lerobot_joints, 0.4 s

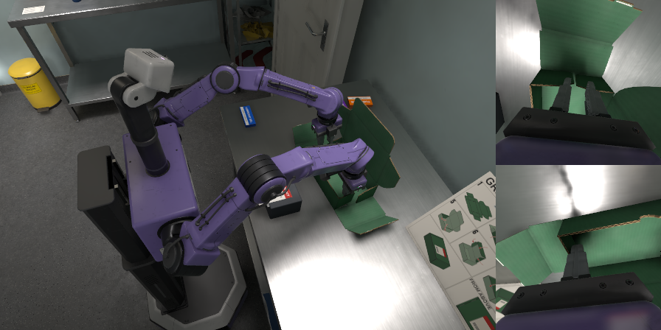R joints 137 -7 9 72 17 -69 30, 613 -138 964, 11 1 -99, -4 100 0, 0. L joints 125 0 34 57 -8 -82 -33, 636 80 976, 12 0 -99, 99 5 12, 29. Torso joints 677. Base. Camera 135 -602 1891, 17 58 -80, 95 -31 -2
{"right_j1.pos": 137.2, "right_j2.pos": -7.1, "right_j3.pos": 9.4, "right_j4.pos": 71.7, "right_j5.pos": 16.6, "right_j6.pos": -69.3, "right_j7.pos": 29.6, "right_grip.pos": 0, "left_j1.pos": 125.4, "left_j2.pos": 0.1, "left_j3.pos": 34.3, "left_j4.pos": 57.3, "left_j5.pos": -8.2, "left_j6.pos": -82.1, "left_j7.pos": -33.2, "left_grip.pos": 30, "t1.pos": 676.9, "forward.pos": 0.0, "left.pos": 0.0, "turn_left.pos": 0.0}

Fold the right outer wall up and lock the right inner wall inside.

{"right_j1.pos": 141.4, "right_j2.pos": -2.4, "right_j3.pos": 9.2, "right_j4.pos": 72.1, "right_j5.pos": 16.9, "right_j6.pos": -70.7, "right_j7.pos": 26.8, "right_grip.pos": 0, "left_j1.pos": 122.9, "left_j2.pos": -0.7, "left_j3.pos": 33.8, "left_j4.pos": 55.8, "left_j5.pos": -8.5, "left_j6.pos": -81.7, "left_j7.pos": -33.4, "left_grip.pos": 32, "t1.pos": 675.6, "forward.pos": 0.1, "left.pos": 0.0, "turn_left.pos": 0.0}
